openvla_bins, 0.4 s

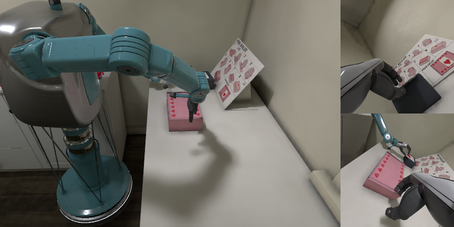R 93 7 897, -4 83 56, 20 -54 82, 50, tips 15 14 124, 21 79 125, 4 79 125. L 132 -238 1312, 86 27 44, -48 75 46, 15, tips 16 -32 124, 22 -63 125, 4 -63 125. Base. Camera 1446, 2 -79 -61

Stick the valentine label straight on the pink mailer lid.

128 128 128 128 128 128 133 128 128 128 128 128 128 128 128 128 128 128 128 128 128 128 6 128 123 128 128 132 128 128 132 128 128 128 128
